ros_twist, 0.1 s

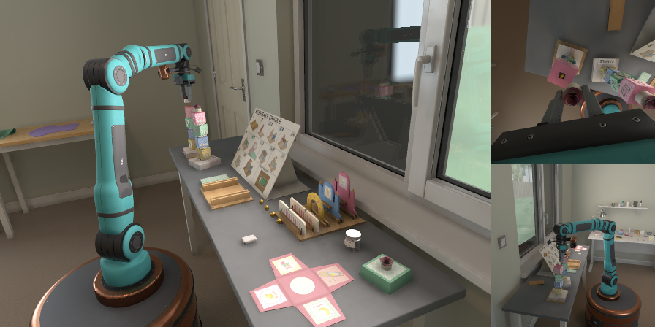R 550 448 312, 0 0 -100, 34 -94 0, 36. Base. Camera 1 -1142 553, 45 82 -35, 86 -50 -7

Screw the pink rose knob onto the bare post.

twist: {linear: {x: 0.000, y: 0.000, z: 0.000}, angular: {x: 0.00, y: 0.00, z: 0.00}}
gripper: {position: 0.024}
cmd_vel: {linear: {x: 0.000, y: 0.000}, angular: {z: 0.00}}
